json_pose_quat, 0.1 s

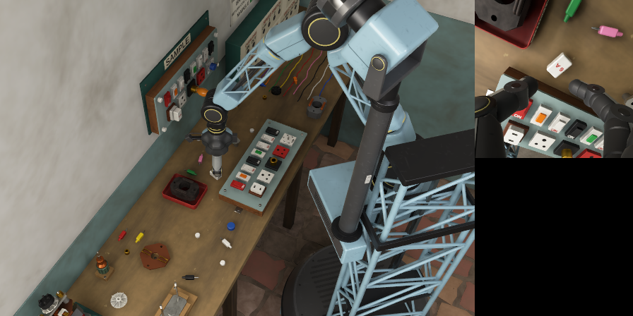R 359 483 884, -1 0 -100, 96 -27 -1, 40, tips 0 -33 175, 30 125 157, 0 30 178, -30 124 157. Camera -799 734 2347, 61 -17 -77, -26 -97 1
{"arm": {"position": [0.359, 0.483, 0.884], "rotation": [0.002, -0.798, -0.603, 0.002], "gripper": 0.040, "thumb": [0.000, -0.033, 0.175], "index": [0.030, 0.125, 0.157], "middle": [0.000, 0.030, 0.178], "ring": [-0.030, 0.124, 0.157]}}

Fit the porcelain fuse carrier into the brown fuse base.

{"arm": {"position": [0.366, 0.491, 0.863], "rotation": [0.002, -0.851, -0.525, 0.002]}}
